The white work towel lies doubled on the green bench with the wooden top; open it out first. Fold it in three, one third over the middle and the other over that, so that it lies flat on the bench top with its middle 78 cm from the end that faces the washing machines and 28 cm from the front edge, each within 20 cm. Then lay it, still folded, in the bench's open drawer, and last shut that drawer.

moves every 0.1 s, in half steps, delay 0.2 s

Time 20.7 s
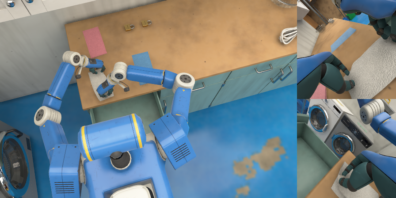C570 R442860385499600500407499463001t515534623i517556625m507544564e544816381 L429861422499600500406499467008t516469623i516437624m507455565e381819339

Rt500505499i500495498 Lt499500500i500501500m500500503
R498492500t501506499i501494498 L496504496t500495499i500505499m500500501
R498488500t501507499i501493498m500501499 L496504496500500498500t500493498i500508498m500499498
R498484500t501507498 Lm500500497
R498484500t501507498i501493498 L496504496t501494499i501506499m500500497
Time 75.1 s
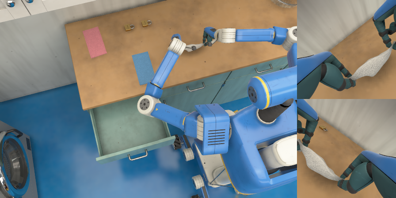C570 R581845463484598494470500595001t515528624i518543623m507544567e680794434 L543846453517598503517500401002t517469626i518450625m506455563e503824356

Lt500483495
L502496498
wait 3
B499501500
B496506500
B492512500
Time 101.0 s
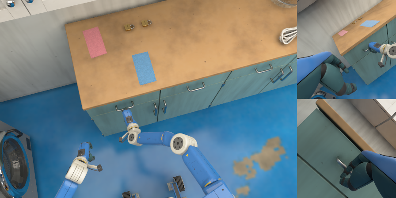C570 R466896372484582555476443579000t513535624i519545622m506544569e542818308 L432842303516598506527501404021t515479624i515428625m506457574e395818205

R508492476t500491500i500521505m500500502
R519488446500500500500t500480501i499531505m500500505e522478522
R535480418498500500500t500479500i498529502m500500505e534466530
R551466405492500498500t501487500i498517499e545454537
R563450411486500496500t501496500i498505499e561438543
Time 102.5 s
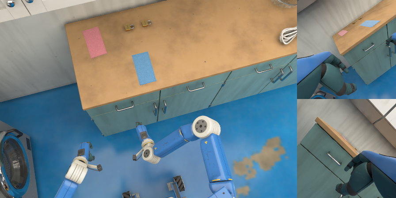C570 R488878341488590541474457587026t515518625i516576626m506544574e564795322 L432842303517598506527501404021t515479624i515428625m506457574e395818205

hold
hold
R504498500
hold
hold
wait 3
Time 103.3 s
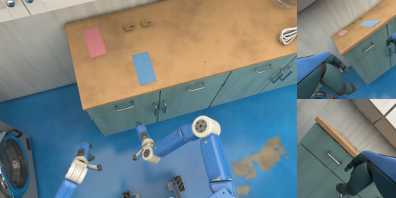C570 R489878342488590541474457587025t515519624i515575626m506544574e565795322 L432842303517598506527501404021t515479624i515428625m506457574e395818205

hold
hold
hold
hold
hold
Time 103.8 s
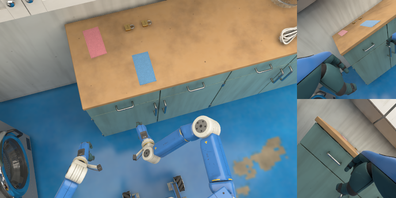C570 R489878342488590541474457587025t515519624i515575626m506544574e565795322 L432842304517598506527501404021t515479624i515428625m506457574e395818205

done
